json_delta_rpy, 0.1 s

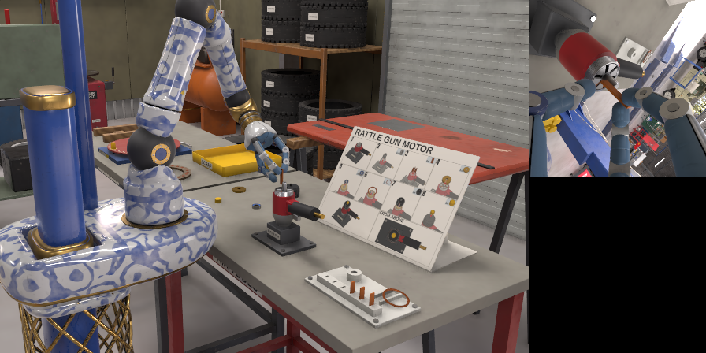R 389 -40 195, 6 -76 -65, 1 -65 76, 21, tips 0 -33 146, 11 7 147, -5 7 147. Base. Camera -423 -1263 637, 51 81 -30, 85 -53 0

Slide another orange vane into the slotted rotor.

{"arm": {"position": {"x": -0.1, "y": 0.1, "z": -2.6}, "rotation": {"roll": 0.0, "pitch": 0.0, "yaw": -0.3}, "grip": 0.13}}
